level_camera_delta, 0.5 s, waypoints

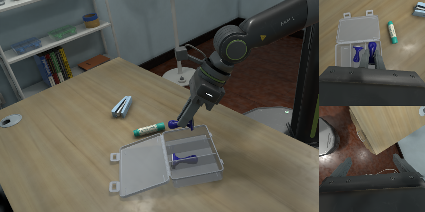R -138 212 1147, -16 94 -31, -94 -25 -25, 110. L -2 430 560, -57 82 -8, 3 12 99, 14. Camera 515, -8 56 82, 99 14 0

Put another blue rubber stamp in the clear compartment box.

R500500500500500500500 L531520459500516500498
